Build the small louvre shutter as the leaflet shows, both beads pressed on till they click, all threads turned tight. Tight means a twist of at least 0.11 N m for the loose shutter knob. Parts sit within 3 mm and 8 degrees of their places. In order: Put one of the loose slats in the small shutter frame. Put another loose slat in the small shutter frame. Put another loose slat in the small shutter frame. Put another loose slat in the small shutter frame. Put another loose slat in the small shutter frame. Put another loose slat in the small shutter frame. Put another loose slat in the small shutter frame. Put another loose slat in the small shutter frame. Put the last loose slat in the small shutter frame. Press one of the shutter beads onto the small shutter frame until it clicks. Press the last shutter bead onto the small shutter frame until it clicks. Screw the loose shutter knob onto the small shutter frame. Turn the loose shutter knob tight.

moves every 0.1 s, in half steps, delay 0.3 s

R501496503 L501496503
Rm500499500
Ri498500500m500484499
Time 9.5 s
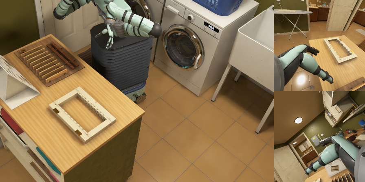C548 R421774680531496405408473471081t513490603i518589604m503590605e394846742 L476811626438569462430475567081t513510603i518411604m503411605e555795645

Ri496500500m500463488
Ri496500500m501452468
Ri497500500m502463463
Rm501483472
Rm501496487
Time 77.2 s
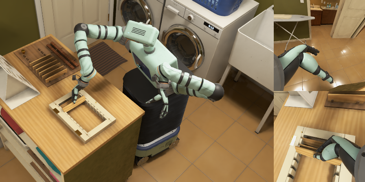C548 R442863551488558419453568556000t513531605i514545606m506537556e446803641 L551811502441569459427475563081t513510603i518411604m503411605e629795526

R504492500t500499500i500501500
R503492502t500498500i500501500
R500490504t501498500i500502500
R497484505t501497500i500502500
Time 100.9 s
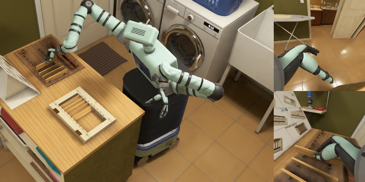C548 R392854624456579456431502572000t513531605i514545606m505537558e449794691 L551811503441569458427475563081t513510603i518411604m503411605e629795526

R560496418487500487500e493484434
R562498419487500487500
R564496420487500487500
R561498420487500487500
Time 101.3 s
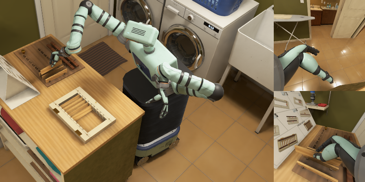C548 R403850607463579450432514572000t513531605i514545606m505537557e449790683 L550811502441569458427475563081t513510603i518411604m503411605e629795525

R559498419487500487500
R561496420487500487500
R561496420487500487500
R561496420485500486500
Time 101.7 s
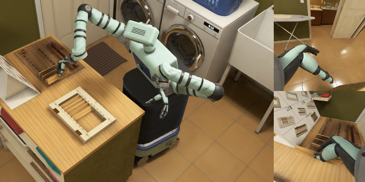C548 R417850589470577443434527571000t513531605i514545606m505537557e448787669 L551811502441569458427475563081t513510603i518411604m503411605e629795526

R561498420485500486500
R561498420487500487500
R561498420487500487500
R561498420487500487500
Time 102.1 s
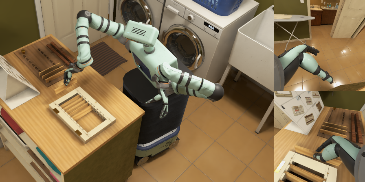C548 R430850570478574436439540568000t513531605i514545606m505537557e449788654 L551811502441569459427475563081t513510603i518411604m503411605e629795526

R560500422486500489500
R558512425486500489500
R553524432488500490500
R538530456
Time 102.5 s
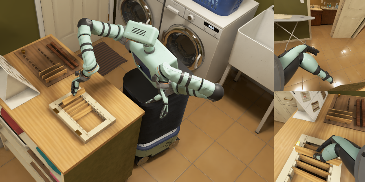C548 R444850552484570430444552564000t513531605i514545606m505537557e452792639 L551811502441569459427475563081t513510603i518411604m503411605e629795526

R521532478
R509518494
hold
R501498503498498499500
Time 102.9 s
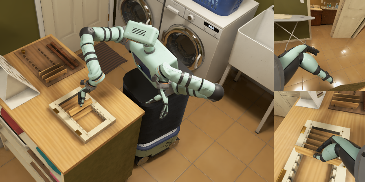C548 R454856539488566426447559561000t513531605i514545606m505537557e456797626 L551811502441569459427475563081t513510603i518411604m503411605e629795526

hold
hold
hold
Rt502506498m500500499
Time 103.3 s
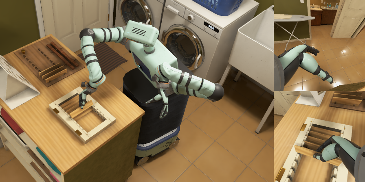C548 R455858538489566425447559560000t513531605i514545606m505537557e456799625 L551811502441569459427475563081t513510603i518411604m503411605e629795526

R500496504
R498496506
hold
hold
hold
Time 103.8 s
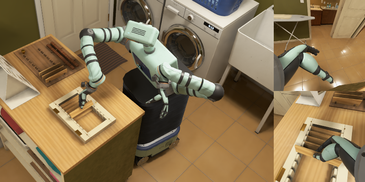C548 R455858538489566425447559560000t514531604i514545606m505537556e456799625 L551811502441569459427475563081t513510603i518411604m503411605e629795526

R504506500499500497500
R507512500498500492500
R507512497
R507508497
R506506499
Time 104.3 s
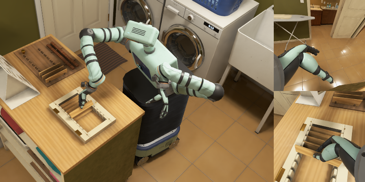C548 R455859538490566425447560560000t514531604i514545606m505537556e455800625 L551811502441569459427475563081t513510603i518411604m503411605e629795526

R504502500
R500502504
R497504505
R500504504
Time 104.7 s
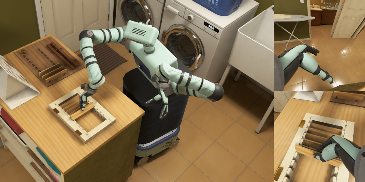C548 R456861537491566425449562560000t514531604i514545606m505537556e455802624 L551811502441569459427475563081t513510603i518411604m503411605e629795526

R504502500
R507502497
R507500497
R503498499
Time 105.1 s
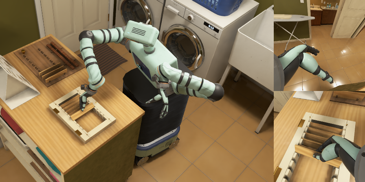C548 R456863537491565425449562560000t514531604i514545606m505537556e455803624 L551811502441569459427475563081t513510603i518411604m503411605e629795526

hold
hold
R501494503501500503500t501505499i500495499
R502492501502500504500t500502500i500498500
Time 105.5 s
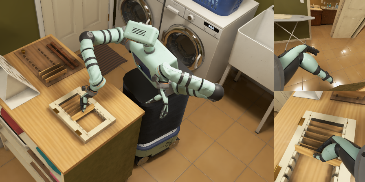C548 R457864536491566425449562560000t514531604i514545606m505537556e456803623 L551811502441569459427475563081t513510603i518411604m503411605e629795526

Rt500499500i500500499
R503492502t500498500i500501500
R501490503t500498500i500502500
R498486506t501498500i500504500
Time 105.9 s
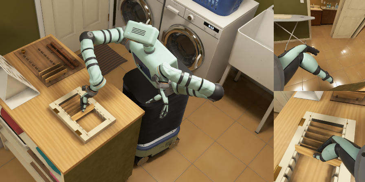C548 R457863536490566426448560560000t514531605i514546606m505537556e456803622 L551811502441569459427475563081t513510603i518411604m503411605e629795526

R493470510t500495499i499510499m500500501
R486454517i499512498m500500504
R473444538503500502500t499498500m500500505
R458446558507500507500i499503499m500500502
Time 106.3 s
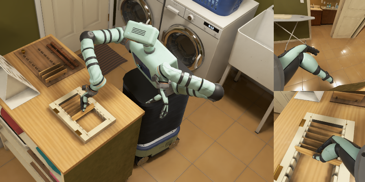C548 R457862536490566426448560560001t514528605i514545606m505537556e456802623 L551811502441569459427475563081t513510603i518411604m503411605e629795526

R447464575510500511500i499499501m500500502
R440484585513500513500m500500502
R438494589514500516500
R438498589515500517500
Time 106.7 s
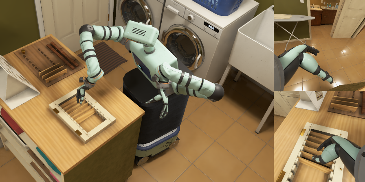C548 R451851544489568427446557562009t513524605i513556604m505537560e454795631 L551811502441569459427475563081t513510603i518411604m503411605e629795526

R438498589516500515500
R440498590515500514500
R440498590514500516500
R438500589515500517500
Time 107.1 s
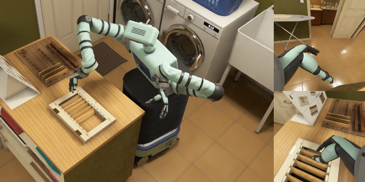C548 R437849562481572434440545566008t513525605i513554605m505536562e450790646 L551811502441569459427475563081t513510603i518411604m503411605e629795526

R439500587516500515500
R441498588515500514500
R441498588514500516500e504496557
R441498588514500516500
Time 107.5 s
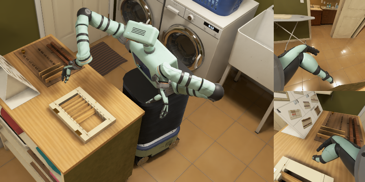C548 R424850581473576441435531570008t513525605i513554605m505536562e448787660 L551811502441569459427475563081t513510603i518411604m503411605e629795526

R439500587514500516500
R440504585514500516500
R446522580514500516500
R454540568511500512500
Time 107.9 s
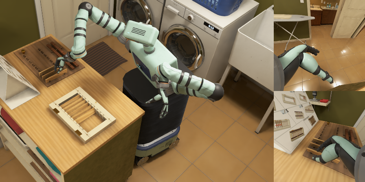C548 R410850601465578449432516572008t513525605i513554605m505537562e449787675 L551811502441569459427475563081t513510603i518411604m503411605e629795526

R474548540507502507500
R492542516502502504500
R501524503
hold
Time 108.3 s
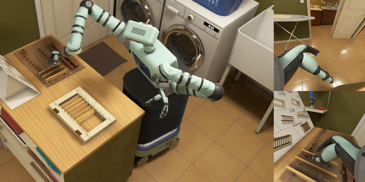C548 R398855618457579456431502572008t513525605i513554605m505537562e449791686 L551811503441569459427475563081t513510603i518411604m503411605e629795526

hold
hold
hold
hold
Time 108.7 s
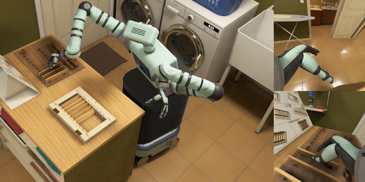C548 R396862619455579457431500572008t513525605i513554605m505537562e448794685 L551811502441569459427475563081t513510603i518411604m503411605e629795526

hold
R502498501
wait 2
R500510500t500503500i501497500
R498522499t500506500i501494500
R497516501502498501500
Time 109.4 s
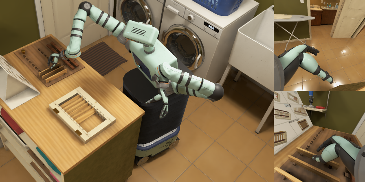C548 R396862619455579457431500573008t513525605i513554605m505537562e447794685 L551811502441569459427475563081t513510603i518411604m503411605e629795526

R501504503t499506500i500494500
Rt500506500i501494500
Rt500506500i501494500
Rt500503498i500496498
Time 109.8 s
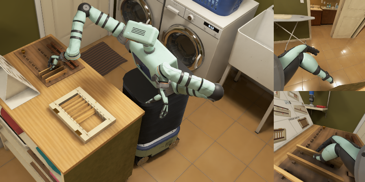C548 R396865619455579458431499572000t513530605i514549606m505537562e446795683 L550811502441569459427475563081t513510603i518411604m503411605e629795526

R500494500t501506497i501493497m500500498
R500476500i501495497m500500497
R503454499498500499500i501497498
R512434489497500498500m500500497
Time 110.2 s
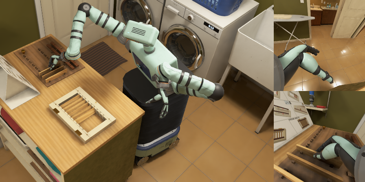C548 R396865619455579458431499572000t513531605i514546606m505537562e446795683 L551811502441569459427475563081t513510603i518411604m503411605e629795526

R523426475496500495500e515468491
R539446451494500491500
R553474429489502488500m500500498
R558492421487502487500
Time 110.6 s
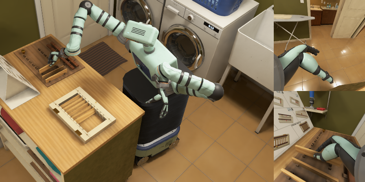C548 R397855617457579456431502572000t513532604i514546605m505537558e449792685 L551811503441569458427475563081t513510603i518411604m503411605e629795526

R561498420487500487500
R561498420487500487500
R560496422485500486500
R560496422485500486500
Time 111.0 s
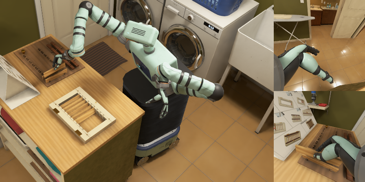C548 R409850601463579450432513572000t513532604i514547605m505537556e449787676 L551811502441569459427475563081t513510603i518411604m503411605e629795526

R560498422488500485500
R561498420488500485500
R561498420485500486500
R560498422485500486500
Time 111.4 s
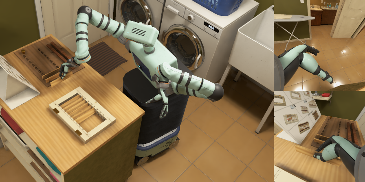C548 R422850583471577443435527571000t513532604i514547605m505537556e449787663 L551811502441569458427475563081t513510603i518411604m503411605e629795526

R560498422485500486500
R560498422485500486500
R560498422484500487500
R559500424484500487500
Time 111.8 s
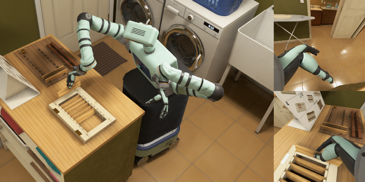C548 R436850565478574436439541568000t513532604i514547605m505537556e450789648 L551811502441569459427475563081t513510603i518411604m503411605e629795526

R559502424487500487500
R557512427489500488500
R551524435489498491500
R538530456492498495500
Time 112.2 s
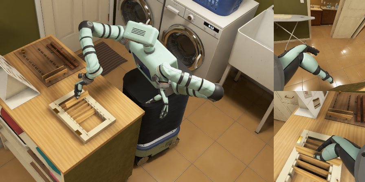C548 R449850547485569429444553564000t513532604i514547605m505537556e454793634 L551811502441569458427475563081t513510603i518411604m503411605e629795526

R521532478
R509518494497500501500
hold
R500498504
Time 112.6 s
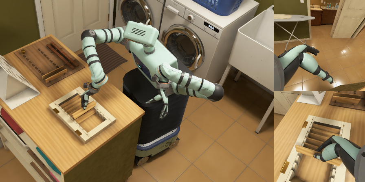C548 R459856534490566425448560560000t513532604i514547605m505537556e458799622 L551811502441569459427475563081t513510603i518411604m503411605e629795526

hold
hold
hold
R500496504
hold
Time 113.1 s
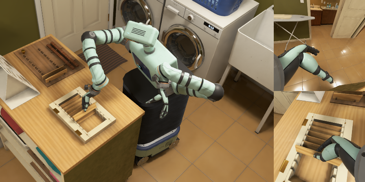C548 R460858533489565425447560560000t513532604i514547605m505537556e459801620 L551811502441569459427475563081t513510603i518411604m503411605e629795526

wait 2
R501502498499500494500
R502508497497502491500
R505510496
R507508497
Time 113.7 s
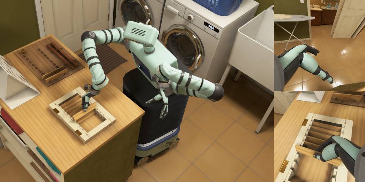C548 R460858533490565425448561560000t513532604i514547605m505537556e458801621 L551811502441569459427475563081t513510603i518411604m503411605e629795526

R507504497t502505499i500494498
R504502500
R500502504
R497504505
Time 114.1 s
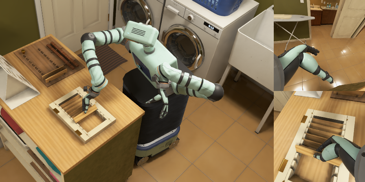C548 R460861532491565424451563560000t513532604i514547605m505537556e458803620 L551811502441569459427475563081t513510603i518411604m503411605e629795526

R501504503
R504502500
R506502499
R504500498
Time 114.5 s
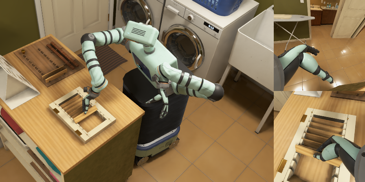C548 R460862532491565424451563559000t513532605i514546605m505537556e458804620 L551811502441569459427475563081t513510603i518411604m503411605e629795526

R503498499
hold
hold
R502498501502496501500t501504499i501496499
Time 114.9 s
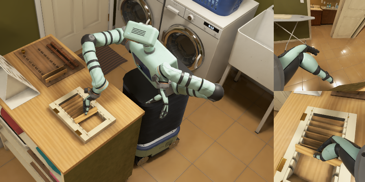C548 R461863531491565424451563560000t513532605i514546605m505537556e458805619 L551811502441569459427475563081t513510603i518411604m503411605e629795526

R503498499504494505500t500501500i500499500
R503494499502496504500t500499500i500501500
R502492501t500499500
R500490504t500498500i500502500
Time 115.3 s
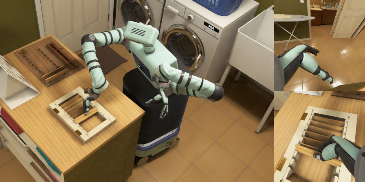C548 R461863531492565425449562559000t513532605i514547606m505537556e459805618 L551811502441569459427475563081t513510603i518411604m503411605e629795526

R498486506t500497500i499503500
R493472510t500495500i499506500m500500501
R486456517m500500502
R473446535503500502500m500501503
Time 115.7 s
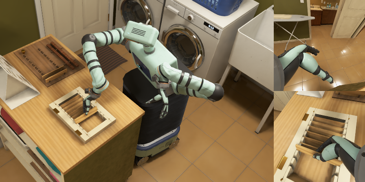C548 R462862531492566425447561559000t513530605i513548606m506537556e459804618 L551811502441569459427475563081t513510603i518411604m503411605e629795526

R459444557507500507500m500501503
R448462573510500511500m500501503
R442484582512500515500
R440494585514500516500
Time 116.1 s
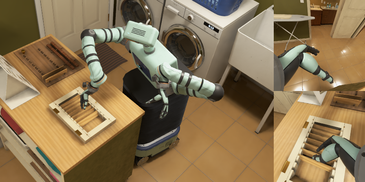C548 R457853536491567426447559560007t513525605i513554606m506537558e458799623 L551811502441569459427475563081t513510603i518411604m503411605e629795526

R439498587516500515500m500500501
R439498587516500515500
R439498587515500517500m500499501
R441498588515500517500
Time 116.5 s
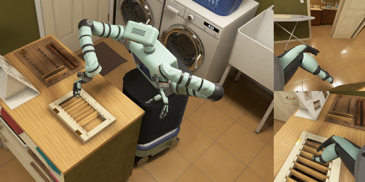C548 R444850554484572432441548564008t513525605i513554606m506538561e453792636 L551811502441569459427475563081t513510603i518411604m503411605e629795526

R441498588514500516500
R439498587514500516500m500500501
R439500587515500517500e499488557
R442500586515500517500
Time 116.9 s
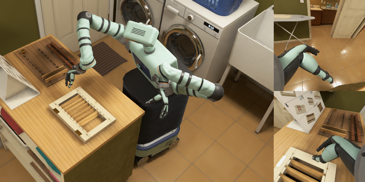C548 R431850573476576440435533568008t513525605i513554606m506537562e450788651 L551811502441569459427475563081t513510603i518411604m503411605e629795526

R442498586514502516500
R439500587514502516500
R441506584514500516500
R447524578515500514500
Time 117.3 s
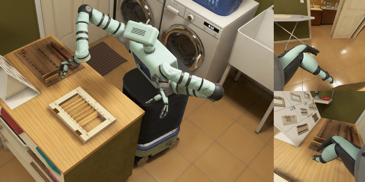C548 R417850592467578447432518571008t513525605i513554606m506537562e449786665 L551811502441569459427475563081t513510603i518411604m503411605e629795526

R455540566511502512500
R474546540506502509500
R493542515
R501524503502500501500
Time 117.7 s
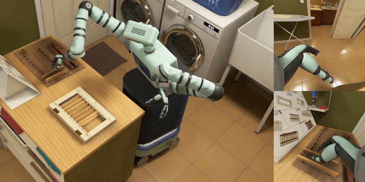C548 R404855609458579455430504572008t513525605i513554606m506537563e449788677 L551811502441569459427475563081t513510603i518411604m503411605e629795526

hold
hold
hold
hold
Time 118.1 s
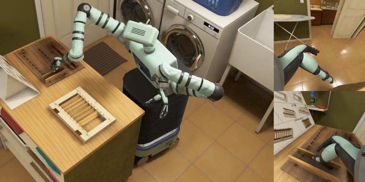C548 R402862613456579457431500572008t513525605i513554606m506537563e447792678 L550811502441569459427475563081t513510603i518411604m503411605e629795526

hold
hold
R503496499
hold
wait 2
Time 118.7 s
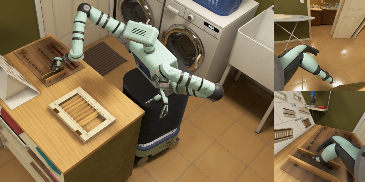C548 R402862612456579457431500572008t513525605i513554606m506537563e447792677 L551811502441569459427475563081t513510603i518411604m503411605e629795526

R501510506t500506500i501494500
R503522507499500502500
R501516506t500506500i501493500
Rt500506500i501493500
Rt500506499i501494499
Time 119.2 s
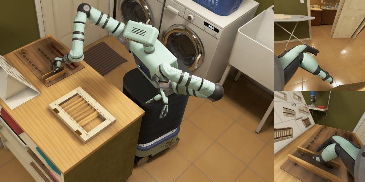C548 R402864613456579457431500572004t513527605i513552606m506537563e447792677 L551811502441569459427475563081t513510603i518411604m503411605e629795526

Rt500504499i501496499
Rt500506497i501494497m500500498
Rm500500497
Rt500508498i501492498
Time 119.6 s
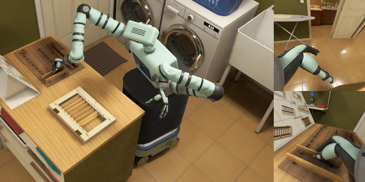C548 R402865613455579457431500572000t513532605i514547606m506537563e446793677 L551811502441569459427475563081t513510603i518411604m503411605e629795526

R502492501m500500497
R502474501
R503450499
R514432485498500496500m500500497
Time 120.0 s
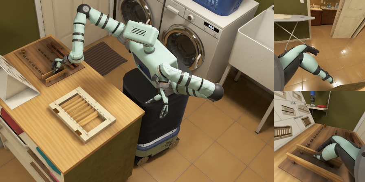C548 R402865613456579457431500572000t513532605i514546606m506537560e446793677 L551811502441569459427475563081t513510603i518411604m503411605e629795526

R529426466494500494500
R545450441489500491500
R557480423487502487500e503482440
R563494414486502484500
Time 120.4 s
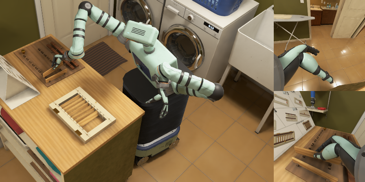C548 R404854610457579456431503572000t512532605i514546606m506537557e448789679 L551811503441569458427475563081t513510603i518411604m503411605e629795526

R565496414486500484500t502508497
R565496414485500483500
R564496415485500483500
R563498417484500485500
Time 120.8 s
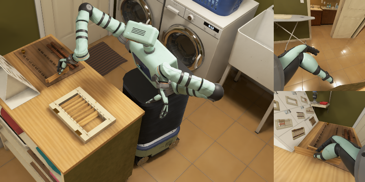C548 R417850593464578449433516572000t512532605i514546606m506537556e450785668 L551811502441569459427475563081t513510603i518411604m503411605e629795525

R563500417484500485500
R564498415484500485500
R564498415485500483500
R563496417485500483500
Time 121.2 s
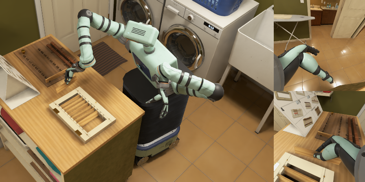C548 R431850573473576441436532570000t513532605i514546606m506537556e450786653 L551811502441569458427475563081t513510603i518411604m503411605e629795526

R563498417484500485500
R564498415484500485500
R563500417484500485500
R561510420484500487500
